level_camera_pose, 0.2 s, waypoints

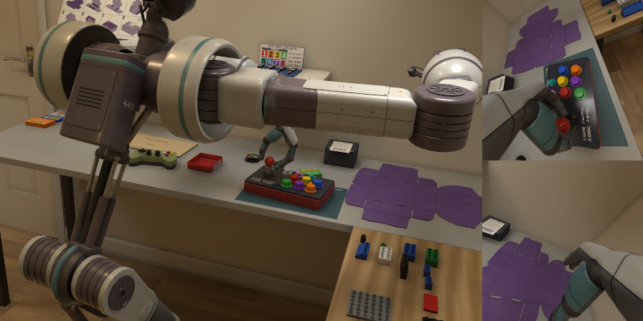R 629 447 1473, -1 100 0, 61 0 79, 119, tips 21 -14 152, 30 130 154, 6 130 155. L 130 622 1615, -47 88 6, -88 -46 -8, 42, tips 21 -27 153, 33 -89 155, 9 -89 154. Base. Camera 729, 2 36 93, 100 -5 0
R657612618499600500561500579119t500500500i500500500m500500500 L532655654453588506412454492042t500500500i500500500m500500500 B500500500

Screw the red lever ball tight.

L532655654457588483427454449042i500499500
